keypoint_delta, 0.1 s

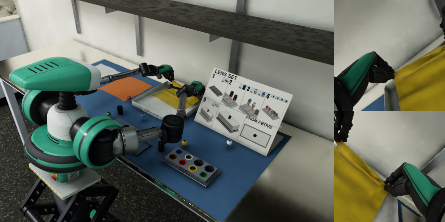R 170 844 1452, 27 85 46, 45 -53 72, 0, tips 15 36 125, 22 51 126, 4 50 125, -13 46 122, -28 49 109. L 28 820 1593, 40 86 32, -67 52 -54, 0, tips 15 -38 126, 21 -51 126, 3 -52 125, -13 -47 122, -27 -49 109. Base. Camera 906, 0 55 83, 100 0 0

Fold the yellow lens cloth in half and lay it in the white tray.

R498501498501499501501499501t501512496i499493498m500497499l500500500 L497501499501499501501499501t502484495i499508497m500504498r500500500l500500500 B500500500
